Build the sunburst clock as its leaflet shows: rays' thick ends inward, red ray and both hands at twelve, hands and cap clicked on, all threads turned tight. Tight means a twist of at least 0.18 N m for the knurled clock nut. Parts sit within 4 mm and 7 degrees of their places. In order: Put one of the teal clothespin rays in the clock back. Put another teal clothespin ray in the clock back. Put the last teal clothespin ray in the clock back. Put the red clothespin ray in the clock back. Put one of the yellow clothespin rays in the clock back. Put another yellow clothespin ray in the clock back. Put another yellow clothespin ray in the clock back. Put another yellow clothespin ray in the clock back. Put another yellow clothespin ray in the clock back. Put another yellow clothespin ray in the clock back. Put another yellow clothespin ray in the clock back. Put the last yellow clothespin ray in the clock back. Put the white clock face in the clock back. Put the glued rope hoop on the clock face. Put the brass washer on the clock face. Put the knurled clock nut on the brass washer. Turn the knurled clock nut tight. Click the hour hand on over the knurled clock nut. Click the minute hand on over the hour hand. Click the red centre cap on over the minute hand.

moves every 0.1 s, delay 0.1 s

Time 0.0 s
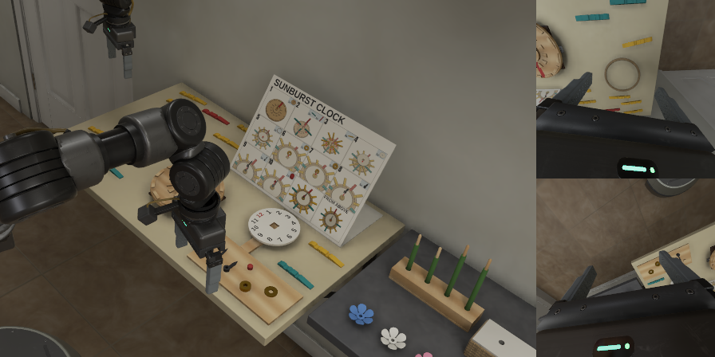C540 R488715432500600500449500586110e436639396 L419733630500600500449500586110e358654628

hold
R500498500 L500498500
R500492500e500492500 L500492500e500492500
R500483500e500483500 L500483500e500483500
R499476500e500476500 L500476500e500476500
R499471500e499474502 L499471500e500474499
R500472500e498474502 L499472500e499474499
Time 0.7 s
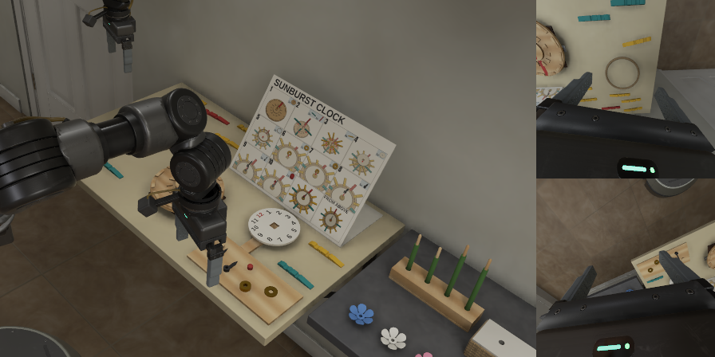C540 R489709432500600500449500586110e436633397 L420727630500600500449500586110e358648627

R500474500e499476501 L500474500e500476499
R500478500e500478500 L500478500e500478500
R500478500e500478500 L501478500e500478500
R500479500e501478500 L500479500e500478500
R500478500e500478500 L500478500e500477500
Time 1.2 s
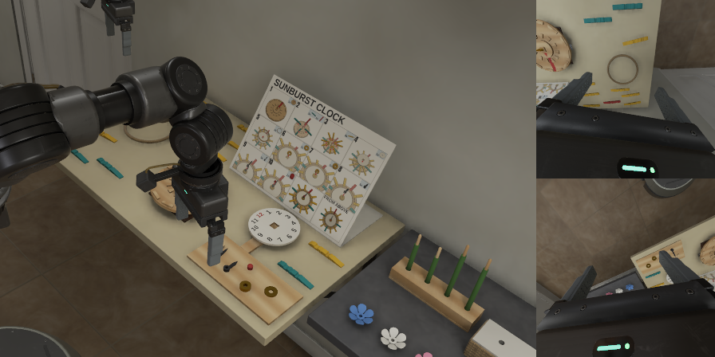C540 R488697432500600500449500586110e435622397 L419714630500600500449500586110e357636627

R500480500e501479499 L499480500e500479501
R500486500e502483497 L500486500e500483502
L500494500
R500499500
L500500500
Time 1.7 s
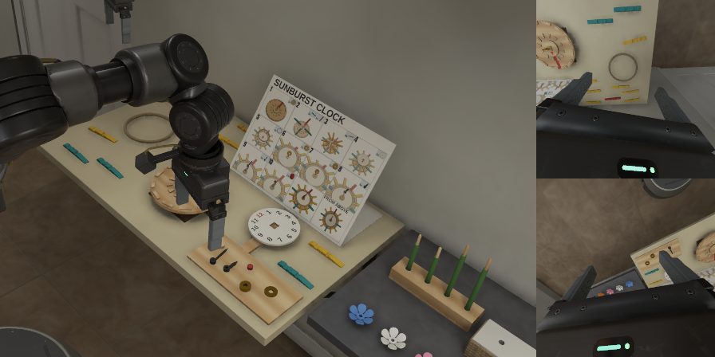C540 R488689432500600500449500586110e436613396 L419706630500600500449500586110e358627628

hold
hold
hold
hold
R500501498501500500500
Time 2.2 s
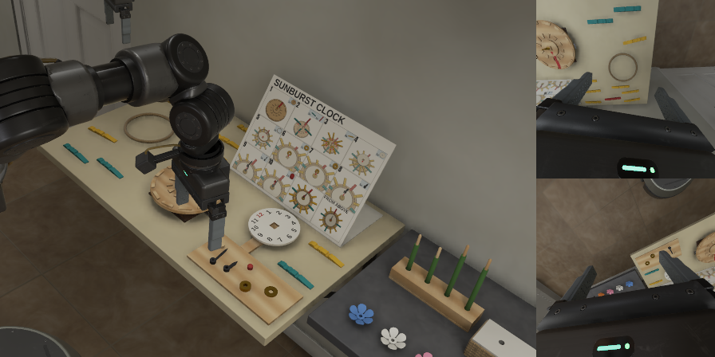C540 R488689432500600500449500586110e436613397 L419706630500600500449500586110e358627627

R499502494
R499504490503499500500
R498505487504498499500
R497508484505498499500e491511479
R497511482506498499500e490513477
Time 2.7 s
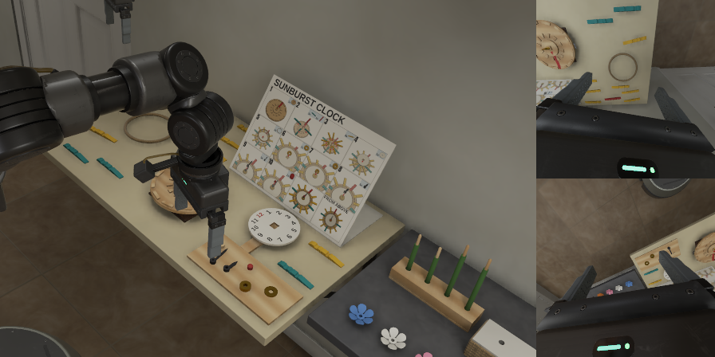C540 R488690429500600504448497585110e435615392 L419706630500600500449500586110e358627627

R496514482508497499500e490518474
R496518482509496499500e490524470
R495522484510495499500e490528469
R494527487510493499500
R494531491511491499500
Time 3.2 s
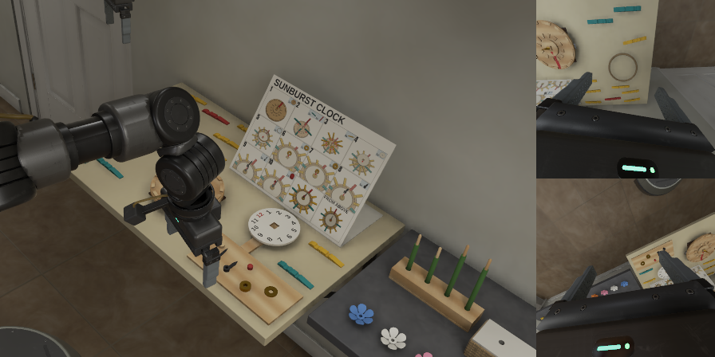C540 R486698420501598518443486581110e430625378 L419706630500600500449500586110e358627628

R494534498513490499500
R495536505514488498500
R495538513514486497500e503549479
R495540522513484496500e508551484
R495540531514481495500e513554489
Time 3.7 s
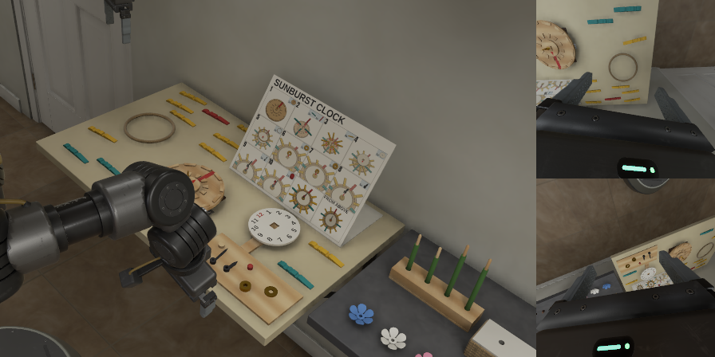C540 R484715420498592539429471564110e428647365 L419706630500600500449500586110e358627628

R495538538514478494500e518554495
R495536545513475493500e524550502
R494534550512472491500e529546509
R493533554510468488500e534543516
R491529555509465486500e537539521
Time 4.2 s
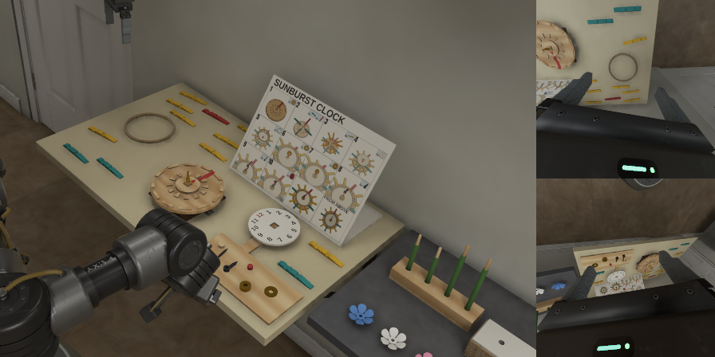C540 R481734439487582556408470524110e438672363 L419706630500600500449500586110e358627628

R489526554508463484500e538531527 Le500500500
R489522552507462483500e539521531
R489518550506459480500e542513536
R489516547504458480500e541504541
R490512540503460479500e537495539
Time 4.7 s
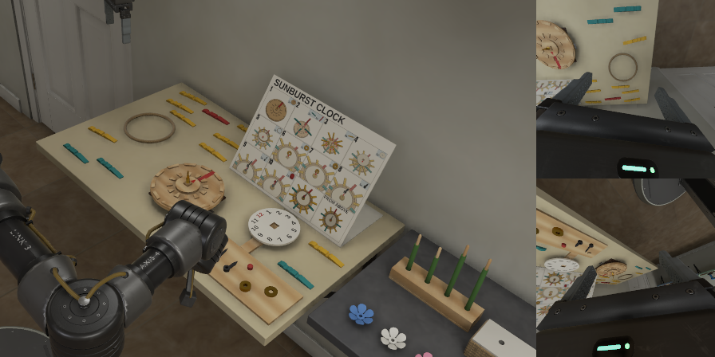C540 R475746465473579554409497459110e457686378 L419706630500600500449500586110e358627628

R492509534502460479500e534487540
R494507527500461479500e531483540
R498504521498462480500e527478542
R501502515497464481500e522474540
R505500509496466482500e517470537
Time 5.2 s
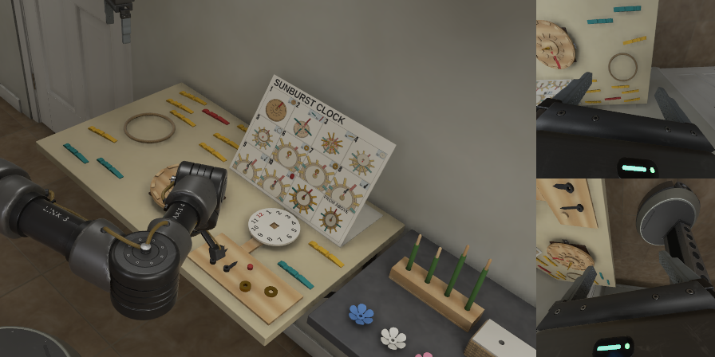C540 R472751481470588536459522411110e473680398 L419706630500600500449500586110e358627628

R508498504495468483500e513468533
R510496500494471484500e509466531
R512495497494473485500e506468528
R513494495493476487500e504471525
R514492495493479489500e502473522
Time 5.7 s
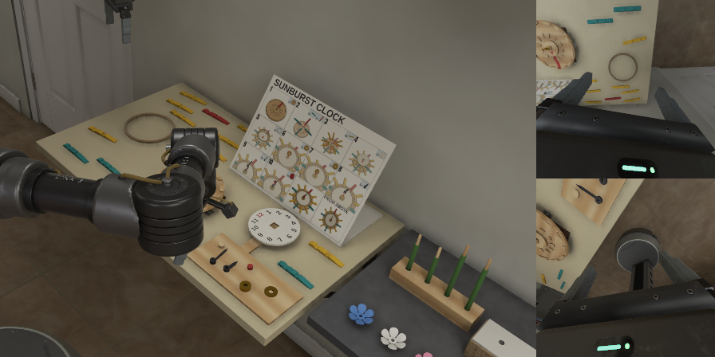C540 R476750483483597515517518403110e479665414 L419706630500600500449500586110e358627627

R513492494493483490500e500476519
R512492493494486491500e498478515
R510493494495489493500e498482511
R507495495496492495500e498486509
R505497497497494497500e499491506
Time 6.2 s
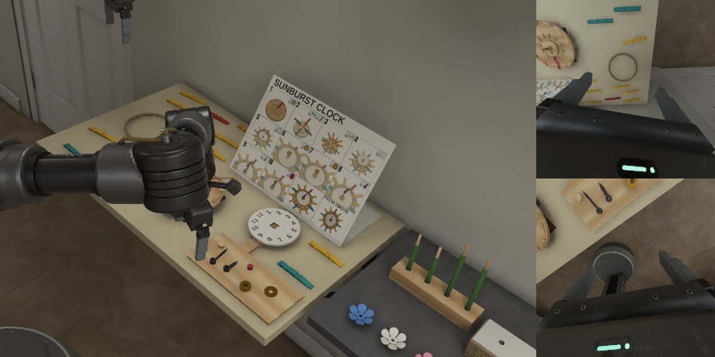C540 R482746481497600502547503412110e479653423 L419706630500600500449500586110e358627628

R503498498e499495503
hold
hold
hold
L494512496500506500493
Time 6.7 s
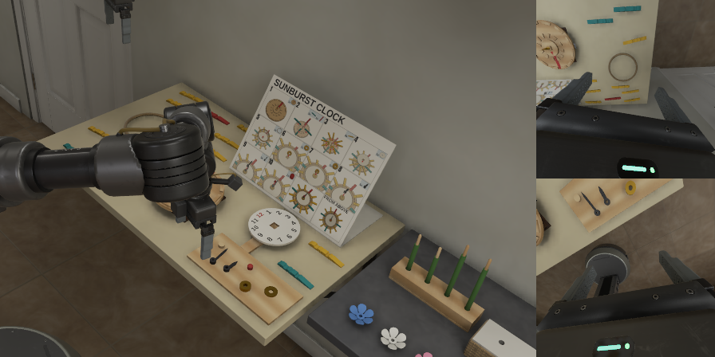C540 R483746480500600500551500414110e478651424 L419706630500600500449500586110e358627627

L488527492500514500480
L480543488500521500500
L477551485500526500476
L474556483500528500500
L474557482499529500487e494534521
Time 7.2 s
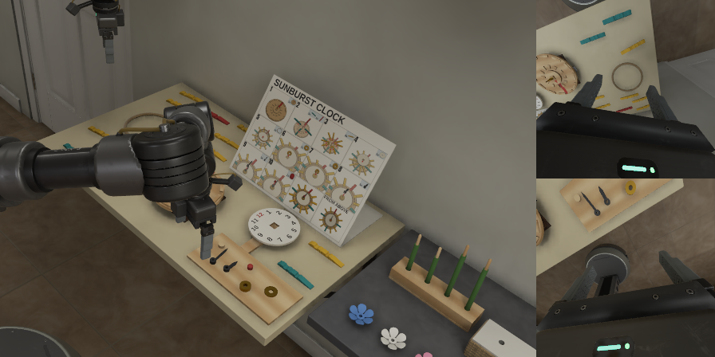C540 R483746480500600500551500414110e478651424 L412724625500600500477500597078e354634634

L474556483499528500500e496536519
L474557483500529500487e498543519
L474558482500529500500
L474557483500529500488
L474556483500528500500e501546512
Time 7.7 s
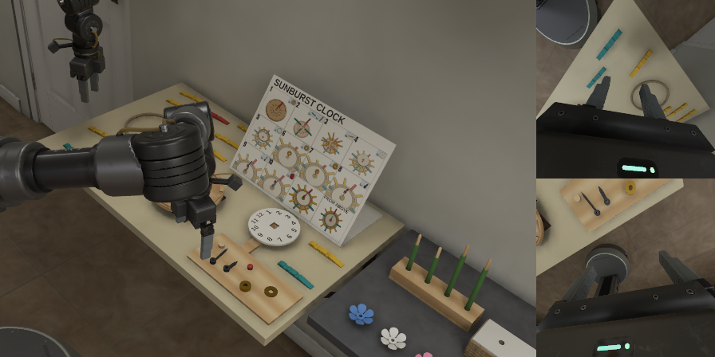C540 R483746480500600500551500414110e478651424 L399752616500600500526500596046e353653643

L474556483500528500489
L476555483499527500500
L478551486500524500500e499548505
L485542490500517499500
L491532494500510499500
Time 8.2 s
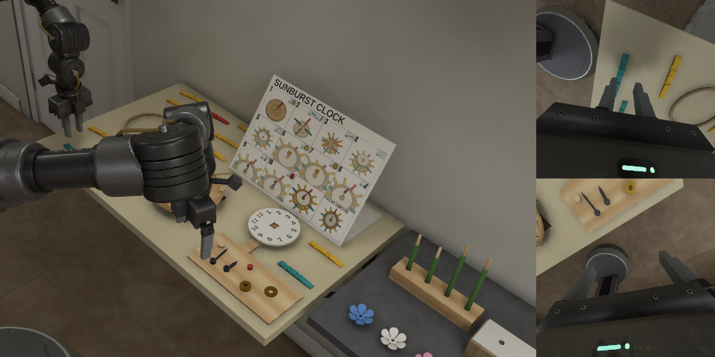C540 R483746480500600500551500414110e478651424 L388779608500600500566500575029e354675646

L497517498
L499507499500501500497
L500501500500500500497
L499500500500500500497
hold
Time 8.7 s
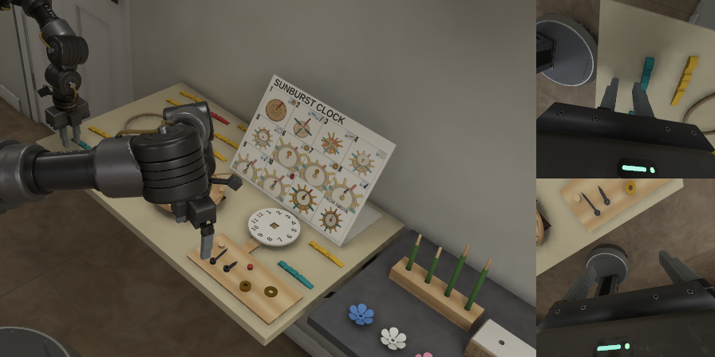C540 R483746480500600500551500414110e478651424 L386786607500600500570500571026e354684647

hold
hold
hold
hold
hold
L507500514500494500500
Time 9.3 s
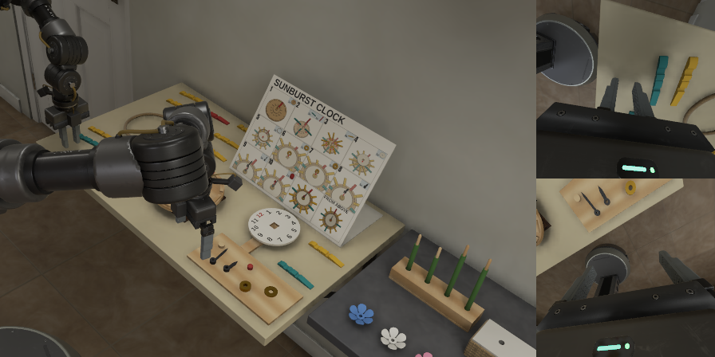C540 R483746480500600500551500414110e478651424 L386786607500600500570500571026e354684647

L514500528500488500500
L518500536500485500500
L516500534500486500500
L510499522500491500500
L504499509
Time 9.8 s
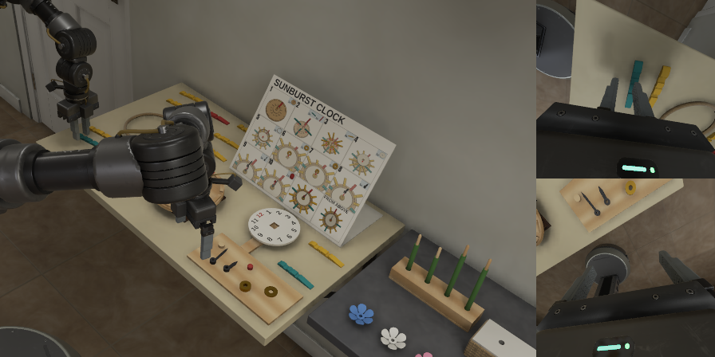C540 R483746480500600500551500414110e478651424 L392786619500600500557500582026e350683648

hold
hold
hold
hold
L500507500
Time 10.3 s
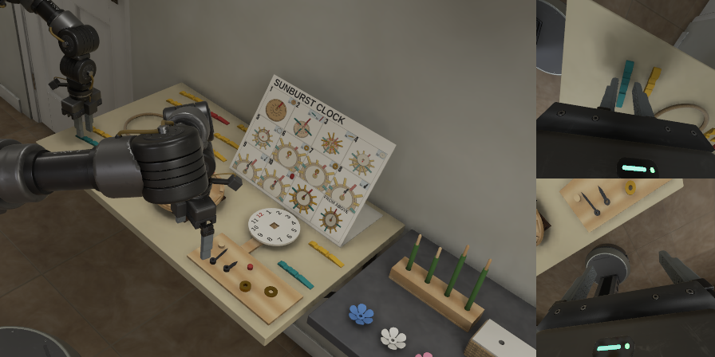C540 R483746480500600500551500414110e478651424 L393786621500600500554500584026e349683648

L500514500
L500515499
L500511500
L500506500
hold
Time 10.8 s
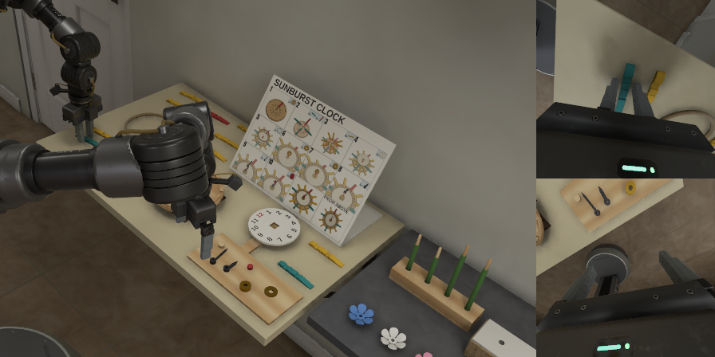C540 R483746480500600500551500414110e478651424 L393791621500600500554500584026e350686648

hold
L500500499500500500482
hold
L500500500
hold
hold
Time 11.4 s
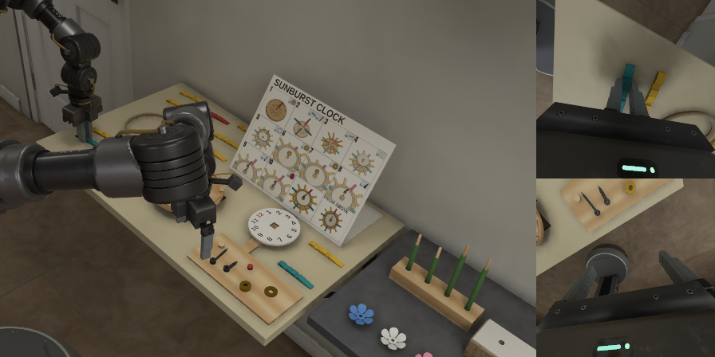C540 R483746480500600500551500414110e478651424 L393791621500600500554500584014e351687648

hold
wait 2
L500486500e499488501
L501471499500501500500e497479502
L507461495500510500500e501473500
L515462489501522500500e513473495
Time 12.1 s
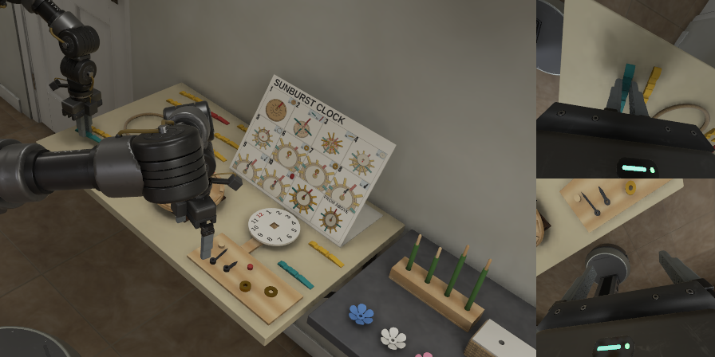C540 R483745480500600500551500414110e478651424 L393784621500600500555500583014e350683648

L524474484501534500500
L531487480501543500500
L533497478502547500500
L534500478502548499500e538495481
L533500478502549499500e536494480
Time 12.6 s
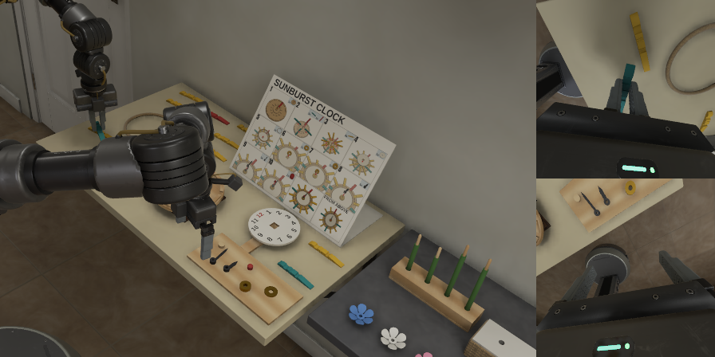C540 R484746480500600500551500414110e478651424 L407775612501600502595498532014e362675643

L533499478502548500500e536494478
L533499477503548500500e536495476
L534500477503549500500e534494475
L534501478503549500500e532495474
L534500478503548500500e531495472
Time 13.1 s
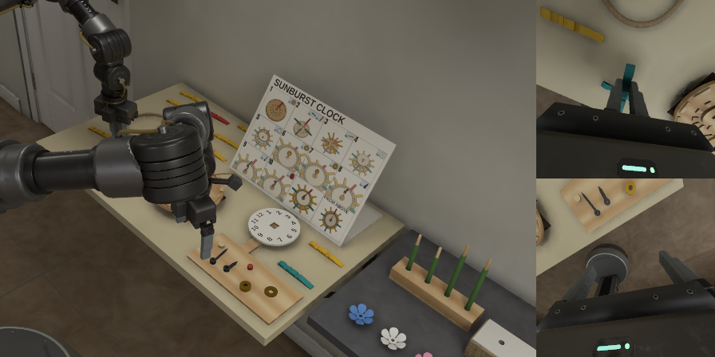C540 R483746480500600500551500414110e478651424 L424775602503600504587499451014e380672632

L533499478503549501500e531494469
L533499478504549501500
L533499478504548501500
L534499478504548501500
L533500478504548501500e523501469
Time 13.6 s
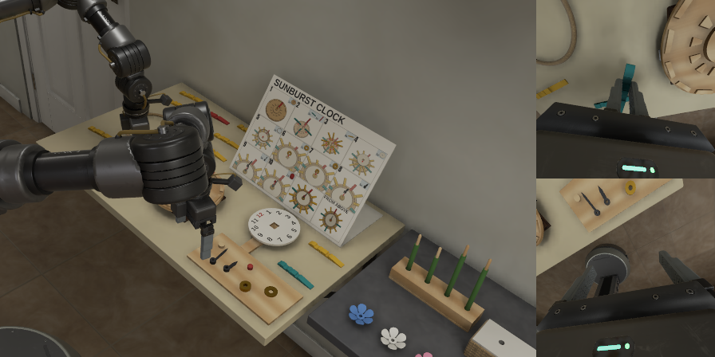C540 R483746480500600500551500414110e478652424 L440775591505600506523505403014e396669618

L533500478504548502500e522503468
L533501478505548502500e521502466
L533502479505547502500e519506467
L526508483504538501500e515513474
L519513488503527501500e510517483
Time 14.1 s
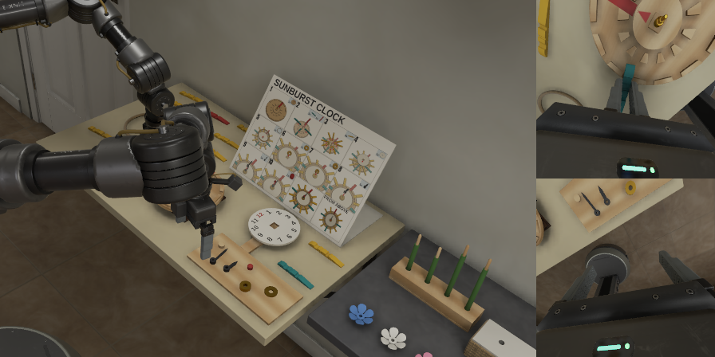C540 R483746480500600500551500414110e478651424 L457776581508599508445511417014e407670601

L510511495501514500500
L504505499
L500501501500501500500
hold
hold
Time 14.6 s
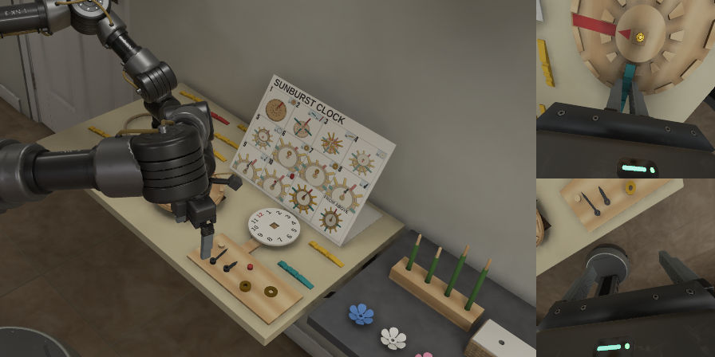C540 R483746480500600500551500414110e478651424 L461780579509599509431512429014e410675597

hold
hold
hold
L500502499
L500504498
L500505498
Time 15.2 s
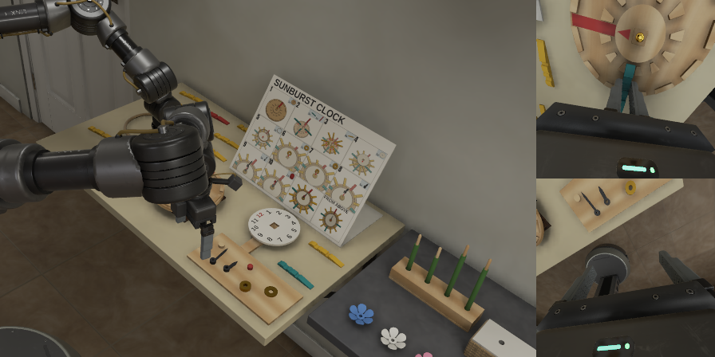C540 R483746480500600500551500414110e478651424 L461780579508599509431512428014e410675596

L500504499
hold
L499501499
L499501499498500502500
L499502499495500505500e500507501
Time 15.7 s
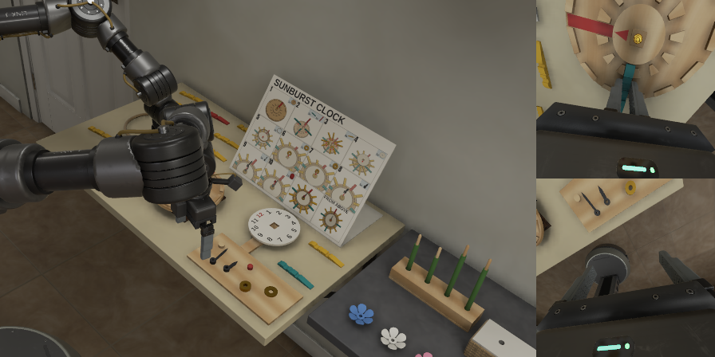C540 R483746480500600500551500414110e478651424 L461781578508599509431512428014e410677596

L500502500494500506500
L500502501494500506500e500513502
hold
L500501500
hold
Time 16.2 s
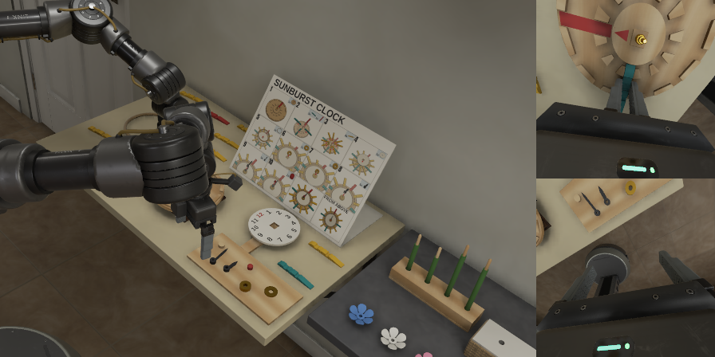C540 R483746480500600500551500414110e478651424 L461782578500600500431500428014e410681596

L500500500500500500500
hold
L500500500500500500510
L500500500500500500507
hold
hold
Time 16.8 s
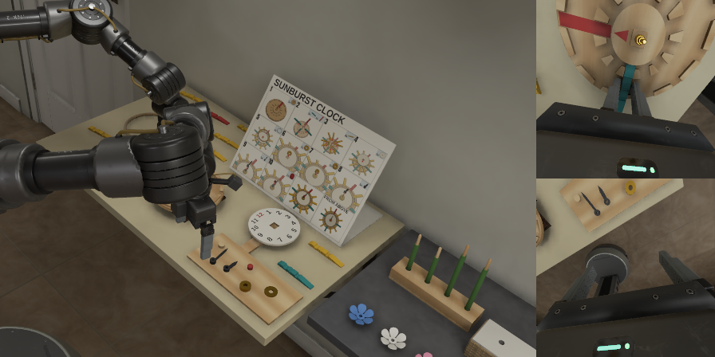C540 R483746480500600500551500414110e478651424 L461782578500600500431500428024e410681596

L500497500
L500492500
L497486501500495500500
L493482503500487500500
L487484505500476500500
